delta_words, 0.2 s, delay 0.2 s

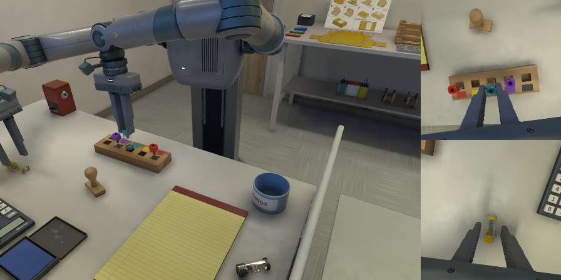R -557 480 648, 6 100 -2, -37 1 -93, 42. L -248 429 720, 4 99 -12, -90 9 43, 21. Base. Camera 531, 0 54 84, 100 -1 0

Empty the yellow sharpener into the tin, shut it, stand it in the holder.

R right 3 down 31 near 1 ccw 1 L down 7 tipaway 0 close 21 B500500500
